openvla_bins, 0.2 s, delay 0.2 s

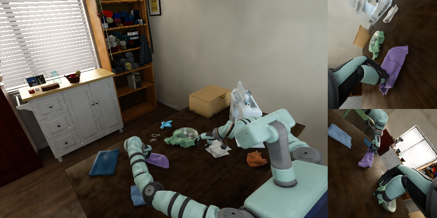R 220 207 1021, -8 75 66, -89 -35 29, 23, tips 12 21 104, 18 57 105, 4 57 105. L -103 290 1090, -10 79 60, -66 40 -64, 0, tips 12 -36 105, 19 -41 105, 3 -40 106. Base. Camera 845, -8 -88 -47

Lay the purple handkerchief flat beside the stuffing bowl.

128 128 128 128 128 128 73 128 128 128 128 128 128 128 128 128 127 125 126 128 127 127 0 128 128 128 128 128 128 128 128 128 128 128 128
